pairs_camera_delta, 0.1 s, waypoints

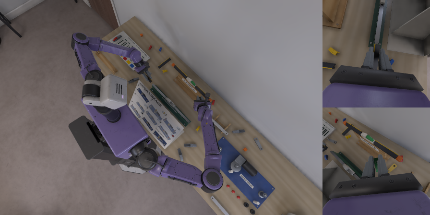R 246 -59 1171, 4 -49 87, 100 2 -3, 14. L -94 -217 1358, 44 69 57, -75 63 -19, 19. Base. Camera 2102, -1 -31 -95

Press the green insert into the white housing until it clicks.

R: position x=-64 y=+3 z=+24 rotation rx=-2.8 ry=-4.8 rz=-15.2 grip=-14 | L: position x=-2 y=+1 z=+7 rotation rx=+0.1 ry=-0.1 rz=+0.0 grip=-19 | base forward=+0 left=+0 turn_left=+0.0
